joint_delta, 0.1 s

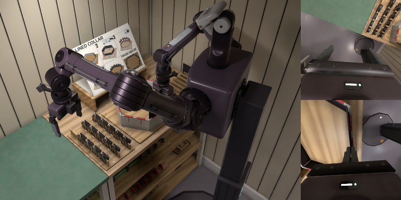R joints 91 51 -116 118 -67 -11 79, 377 -201 153, 0 0 -100, -97 25 0, 2. L joints -20 139 19 93 -77 45 116, 471 394 467, 0 0 -100, 0 -100 0, 110. Torso joints 881. Base. Camera -194 960 1313, 36 -65 -67, -87 -49 0

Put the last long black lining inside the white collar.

R472492491481526477486498 L501499500501500500500500 B500500500
